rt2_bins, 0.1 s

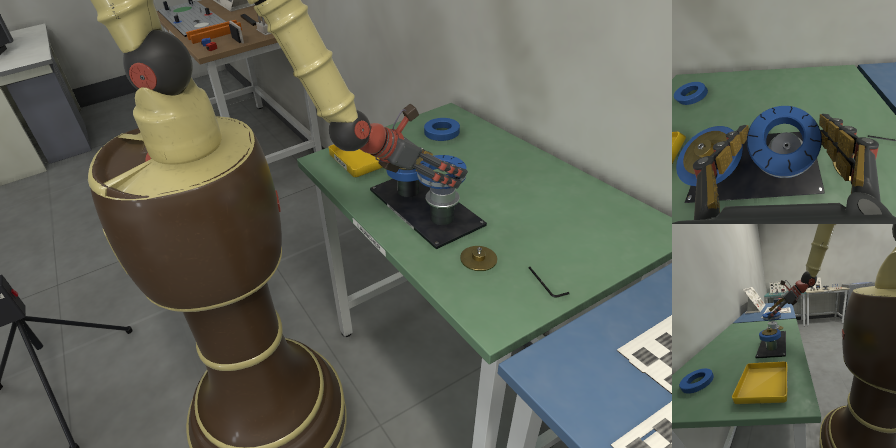R 586 -101 158, 77 20 -60, 25 -97 1, 109. Base. Camera 220 -1014 782, 9 78 -62, 97 -20 -11

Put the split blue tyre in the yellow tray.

0 123 142 130 129 128 136 63 128 128 128
